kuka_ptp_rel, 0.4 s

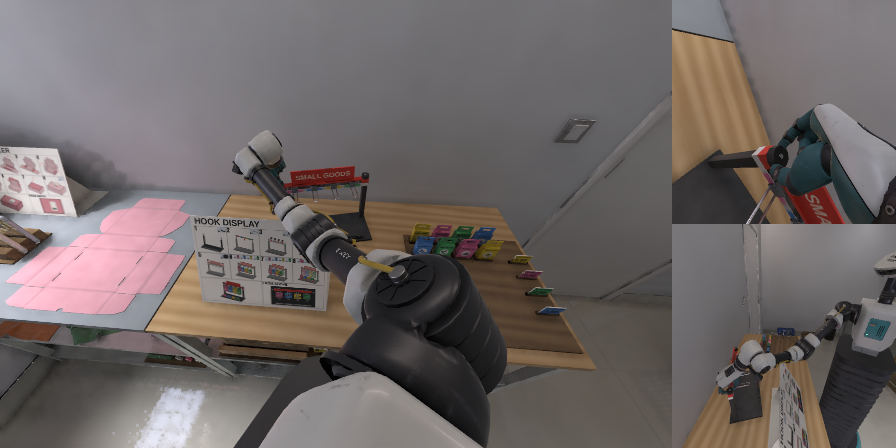R joints 48 23 60 -4 -76 8, 603 -521 239, -11 -23 -97, 90 -44 0, 11, tips 14 28 124, 17 64 125, 7 45 63, -10 42 56, -22 42 51. Torso joints 449. Base. Head -56 46. Camera 38 -73 733, 39 -57 -72, -82 -57 0

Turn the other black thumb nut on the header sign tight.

PTP_REL {A1 5.57, A2 -3.32, A3 -10.79, A4 -12.39, A5 -1.70, A6 16.23}
GRIP(0.0)
SET_ring({ring_x 0.0, ring_y 1.7, ring_z -0.8})
